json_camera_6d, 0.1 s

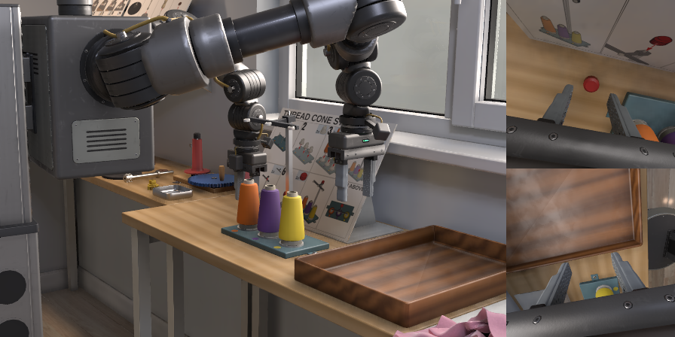R 200 47 1406, 0 98 19, -80 11 -59, 60. L -17 74 1833, -1 98 19, 60 16 -79, 52. Base. Camera 482, 1 -98 -19
{"right": {"position": [0.200, 0.047, 1.406], "rotation": [0.601, 0.155, -0.784, -0.799, 0.115, -0.590], "gripper": 0.060}, "left": {"position": [-0.017, 0.074, 1.833], "rotation": [0.803, -0.107, 0.586, 0.596, 0.156, -0.788], "gripper": 0.052}, "base": [0.000, 0.000, 0.000]}

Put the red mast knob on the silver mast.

{"right": {"position": [0.200, 0.048, 1.406], "rotation": [0.601, 0.155, -0.784, -0.799, 0.115, -0.590], "gripper": 0.060}, "left": {"position": [-0.015, 0.097, 1.837], "rotation": [0.803, -0.107, 0.586, 0.596, 0.155, -0.788], "gripper": 0.052}, "base": [0.000, 0.000, 0.000]}
